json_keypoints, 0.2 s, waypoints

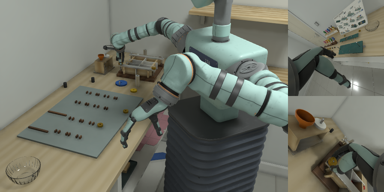R 123 -798 87, 0 0 -100, -60 -80 0, 21, tips 7 22 104, 20 56 105, 5 56 105. L 484 315 361, 0 0 -100, -100 0 0, 81, tips 13 10 103, 18 -89 104, 3 -90 105. Base. Camera 754 893 828, -37 -79 -48, -91 42 2
{"right": {"points": [123.4, -798.3, 207.0, 135.2, -781.8, 86.9, 110.8, -814.6, 87.0], "thumb": [7.2, 22.4, 103.9], "index": [20.4, 56.2, 105.4], "middle": [5.3, 55.7, 104.7]}, "left": {"points": [484.1, 314.6, 481.3, 433.7, 314.5, 361.3, 534.3, 314.6, 361.2], "thumb": [12.7, 10.3, 103.3], "index": [17.8, -89.0, 104.3], "middle": [3.4, -89.5, 105.3]}, "base": [0.0, 0.0, 0.000]}

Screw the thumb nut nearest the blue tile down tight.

{"right": {"points": [123.2, -798.6, 208.5, 133.6, -779.6, 88.5, 111.7, -817.5, 88.5], "thumb": [8.1, 20.8, 103.9], "index": [20.4, 57.3, 105.3], "middle": [5.3, 58.2, 104.7]}, "left": {"points": [484.3, 314.8, 481.1, 434.0, 314.6, 361.1, 534.6, 314.7, 361.1]}, "base": [-0.1, 0.0, 0.000]}
